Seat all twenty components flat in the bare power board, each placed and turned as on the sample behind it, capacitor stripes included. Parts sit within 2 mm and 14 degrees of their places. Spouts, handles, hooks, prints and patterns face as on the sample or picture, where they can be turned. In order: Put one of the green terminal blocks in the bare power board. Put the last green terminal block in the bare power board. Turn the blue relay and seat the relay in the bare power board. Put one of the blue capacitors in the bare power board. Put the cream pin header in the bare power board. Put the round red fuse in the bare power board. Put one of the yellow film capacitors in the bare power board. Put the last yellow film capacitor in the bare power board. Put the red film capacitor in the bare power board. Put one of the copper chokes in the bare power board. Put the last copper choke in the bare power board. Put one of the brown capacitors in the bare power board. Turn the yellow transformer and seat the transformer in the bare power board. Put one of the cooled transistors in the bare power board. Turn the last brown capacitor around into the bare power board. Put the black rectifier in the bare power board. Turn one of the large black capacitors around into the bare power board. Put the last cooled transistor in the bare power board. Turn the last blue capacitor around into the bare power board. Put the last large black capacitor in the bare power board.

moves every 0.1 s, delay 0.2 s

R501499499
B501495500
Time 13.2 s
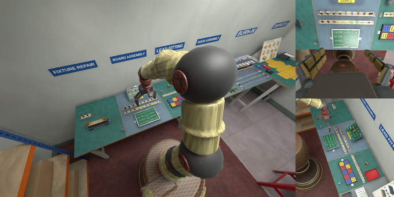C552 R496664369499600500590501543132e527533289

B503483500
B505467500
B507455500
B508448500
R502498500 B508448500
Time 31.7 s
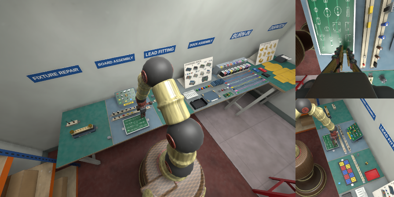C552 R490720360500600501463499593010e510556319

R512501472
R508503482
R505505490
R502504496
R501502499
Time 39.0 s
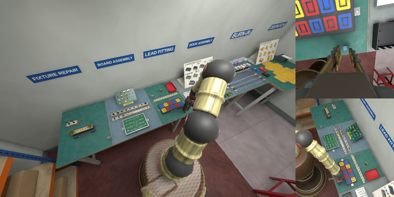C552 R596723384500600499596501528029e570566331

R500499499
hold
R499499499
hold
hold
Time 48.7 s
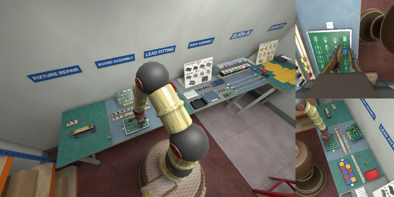C552 R485725344500600500537500407020e505556313

R501476502
R500474505
R495479518
R490488532
R485494544
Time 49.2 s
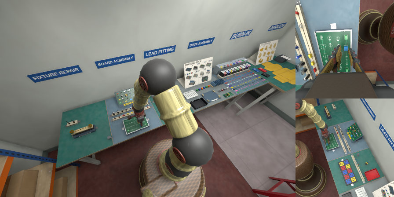C552 R483714348500600501537501407024e508550309

R482498549
R482498551
R483498550
R483497550
R483498549
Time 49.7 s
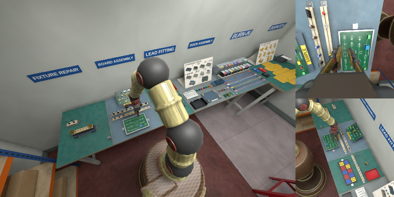C552 R473714375500600499537499407024e504557320

R484499546
R486500540
R491506528
R495512516
R499515506
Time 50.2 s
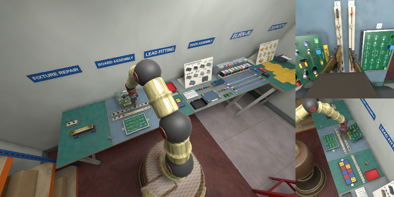C552 R466715395500600499537499407024e500567332

R500512501
R501507499
R501503499
hold
hold
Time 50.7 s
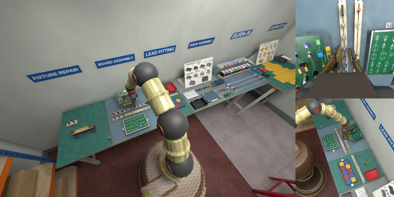C552 R465721397500600500537500407024e498571335

hold
R501502500
R501505500
R501507499
R501506500500500500484
R501505499
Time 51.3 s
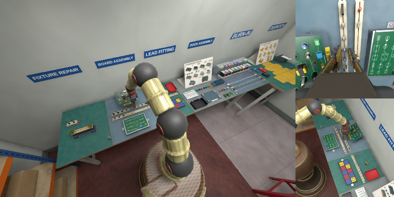C552 R465723397500600500537500407024e498573336

R501503499
R501501499
hold
hold
hold
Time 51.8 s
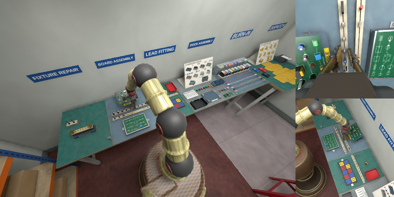C552 R465726397500600500537500407013e497574337

hold
hold
R501498500500500500497
R501498500500500500497
R501498499500500501497
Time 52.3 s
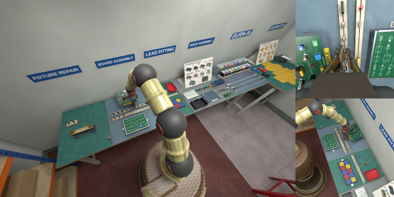C552 R465726397500600500537500407011e497574337

R501498499500500501497
R502498499500500500504
hold
hold
R501492499
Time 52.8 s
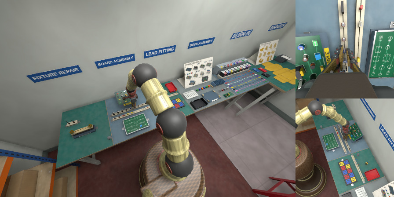C552 R465726397500600500537500407011e497574337

R503485496
R508481485
R513483472
R519488459
R522494452
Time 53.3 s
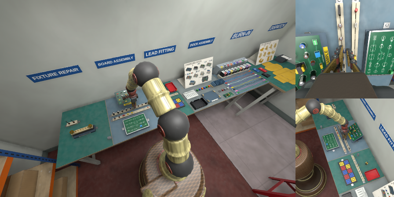C552 R469719388500600501537501407011e500567331

R523498451
R522499453
R519499459
R516500467
R511503478
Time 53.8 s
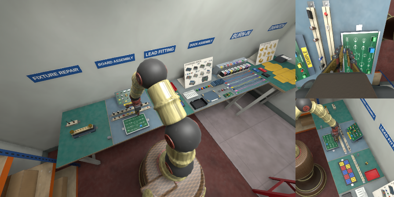C552 R478718367500600501537501407011e505558320

R506505487
R503505495
R502502498
hold
R501499499
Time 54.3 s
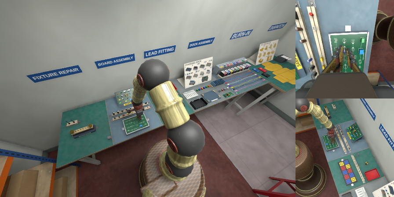C552 R481720360500600500537500407011e506557318

hold
hold
hold
R502499500
R502500500
R501502500
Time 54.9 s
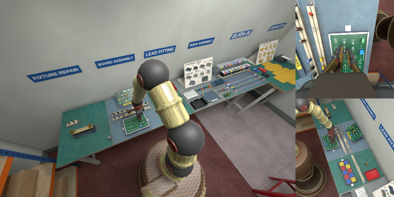C552 R481721360500600500537500407011e506558318

R501504499
R501504499
R501503500
R501501500
hold
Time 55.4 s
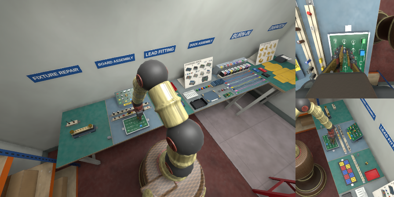C552 R481723360500600500537500407010e505559320

hold
R501500500500500500510
R501500500500500500507
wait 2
Re497497507
hold
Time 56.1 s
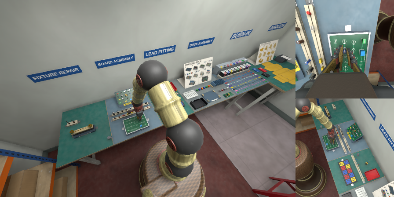C552 R481724360500600500537500407018e504559320

hold
hold
R501492499
R501484499
R502476502
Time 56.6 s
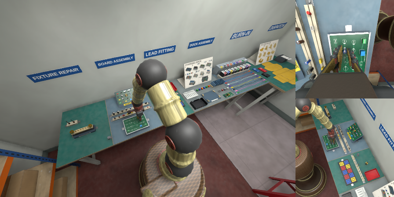C552 R481723360500600500537500407018e504558320

R504473506
R508479519
R511487533
R514495545
R515499551
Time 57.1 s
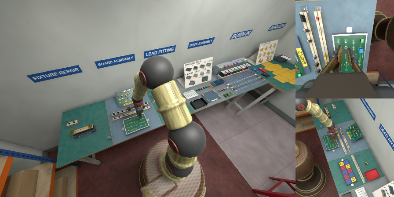C552 R483712367500600500537500407018e509554319

R515502549
R514506543
R510514529
R505522514
R502521503
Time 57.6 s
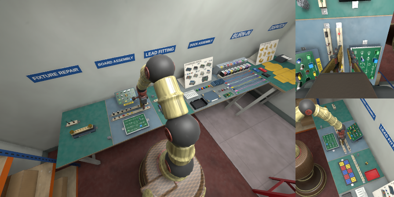C552 R490715390500600499537499407018e512562331

R501515500
R500507499
R500503499
hold
hold
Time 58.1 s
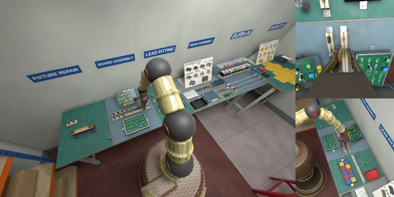C552 R491723392500600500537500407018e511567336

hold
R500501499
R500504499
R500506500
R500507500500499500489
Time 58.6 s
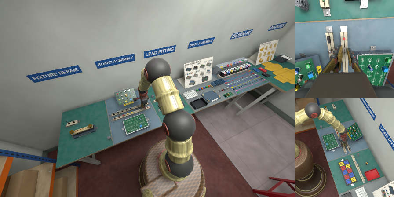C552 R490725393500600500537500407018e511568336

R500505499
R501503499
R501500499
hold
hold
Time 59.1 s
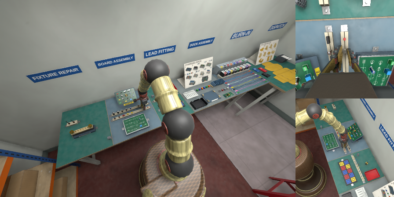C552 R490728393500600500538500407013e510570338

hold
hold
R501498499500500501497
hold
hold
hold
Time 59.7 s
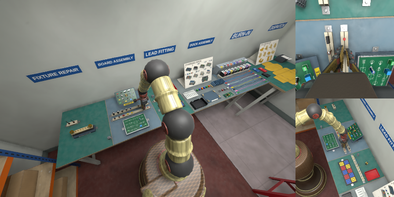C552 R490728392500600500538500407007e510570338

R500493499
R500487497
R499483489
R498483478
R495487468
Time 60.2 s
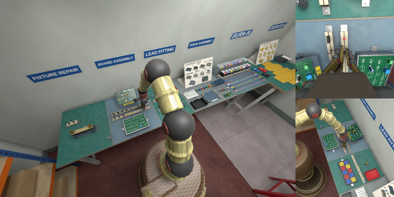C552 R490724390500600500538500407007e511566334

R494493462
R494497464
R496500471
R498503481
R499505490500501500500
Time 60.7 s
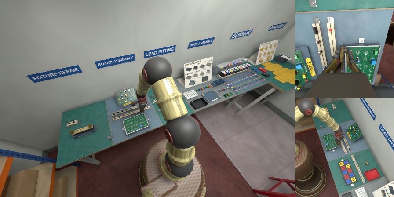C552 R487720374500600500538500407007e509560326

R500504495
R501502498
hold
hold
R501499499
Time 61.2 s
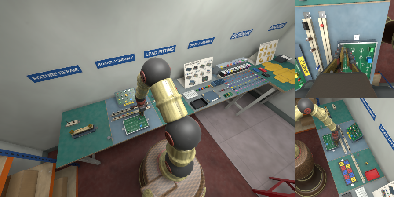C552 R486723371500600500537500407007e508560325

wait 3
R501499500
R501501500
R501503500
R501504500
R501504500
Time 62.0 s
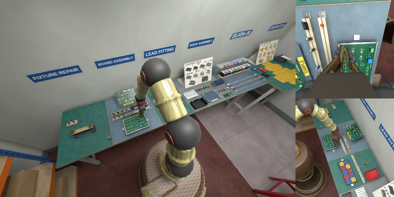C552 R486724371500600500537500407007e508561326

R501503499
hold
hold
hold
R501500499500500500505
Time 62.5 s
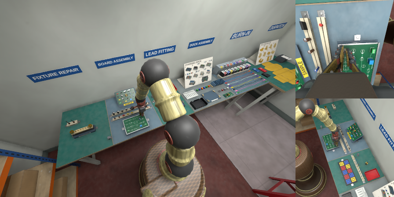C552 R486725371500600500537500407007e507562327

hold
hold
hold
hold
Re498502508
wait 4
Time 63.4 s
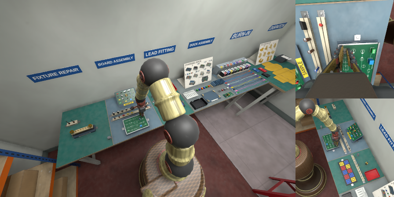C552 R486725371500600500537500407012e507562327

R501493500
R502486500499500500508
R503478502
R505475505
R511480515
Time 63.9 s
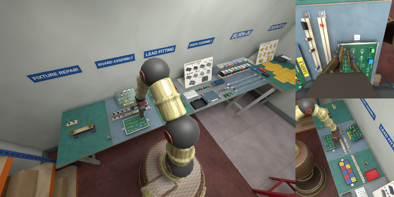C552 R486722371500600500537500407012e509559325

R518489527
R524495538
R527498542500500500500
R526499540
R522501533
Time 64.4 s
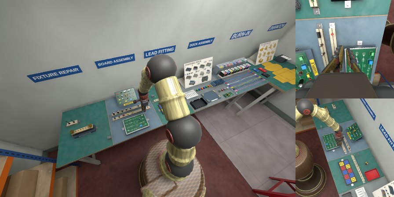C552 R494715385500600499537499407012e515559330

R514509520
R507516510
R502516503
R500512500
R499507499
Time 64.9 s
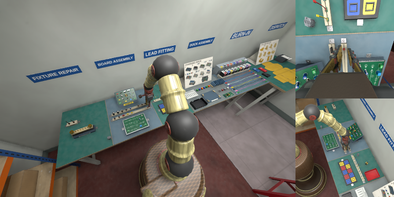C552 R502721397500600499537499407020e518566338

R500503498
hold
R501499499
hold
hold
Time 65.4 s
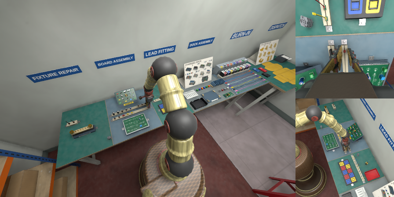C552 R502724397500600500537500407020e517567339

hold
hold
hold
R499498499
hold
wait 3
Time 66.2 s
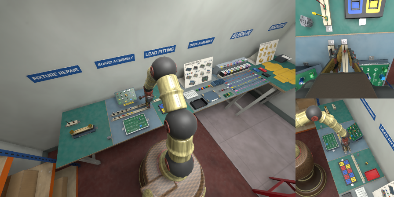C552 R502724397500600500537500407020e517567339

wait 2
R500501499
R500504499
R500506499
R500505499500500500487
R500504499
R501502499
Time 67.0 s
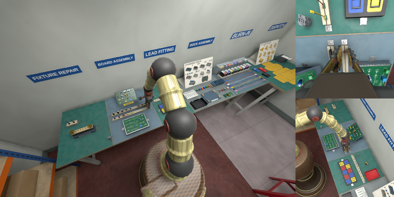C552 R502727397500600500537500407020e517569340

R501500499
hold
hold
R500499499
hold
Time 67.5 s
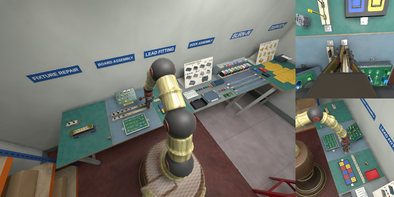C552 R502728397500600500537500407008e517570340

R500499499500500500497
R500498499
R501493499
R500486498
R497479492
R492476485
R485479473
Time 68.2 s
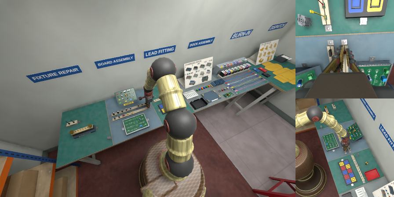C552 R502724396500600500537500407008e517566337

R480485463
R476491457
R475495457
R475498456
R476499456
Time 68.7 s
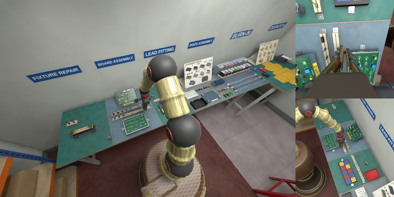C552 R490716378501600500537500407008e512557325

R476499456500500501500
R476499456
R476499456
R476499457
R477500458
